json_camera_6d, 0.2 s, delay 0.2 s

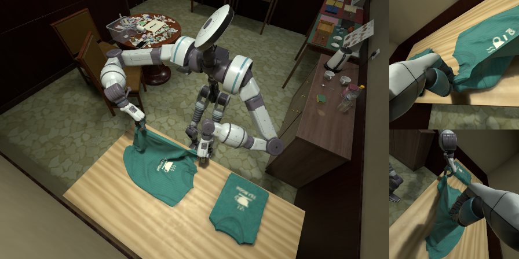R -348 -25 1135, -11 62 77, 86 45 -24, 0, tips 16 58 150, 30 71 156, 5 76 157. L 46 186 1247, 0 50 87, 13 -86 49, 0, tips 14 -57 150, 31 -64 154, 6 -72 157. Base. Camera 2012, 5 -56 -83
{"right": {"position": [-0.348, -0.025, 1.135], "rotation": [0.497, -0.640, 0.586, 0.861, 0.448, -0.241], "gripper": 0.000, "thumb": [0.016, 0.058, 0.150], "index": [0.030, 0.071, 0.156], "middle": [0.005, 0.076, 0.157]}, "left": {"position": [0.046, 0.186, 1.247], "rotation": [-0.991, -0.113, 0.068, 0.132, -0.861, 0.490], "gripper": 0.000, "thumb": [0.014, -0.057, 0.150], "index": [0.031, -0.064, 0.154], "middle": [0.006, -0.072, 0.157]}, "base": [0.000, 0.000, 0.000]}

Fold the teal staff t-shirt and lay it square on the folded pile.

{"right": {"position": [-0.349, -0.028, 1.136], "rotation": [0.497, -0.639, 0.587, 0.861, 0.449, -0.241], "gripper": 0.000, "thumb": [0.026, 0.085, 0.135], "index": [0.029, 0.041, 0.142], "middle": [0.007, 0.055, 0.147]}, "left": {"position": [0.045, 0.176, 1.232], "rotation": [-0.991, -0.112, 0.068, 0.131, -0.858, 0.496], "gripper": 0.000, "thumb": [0.025, -0.087, 0.135], "index": [0.029, -0.042, 0.143], "middle": [0.007, -0.052, 0.147]}, "base": [0.000, 0.000, 0.000]}
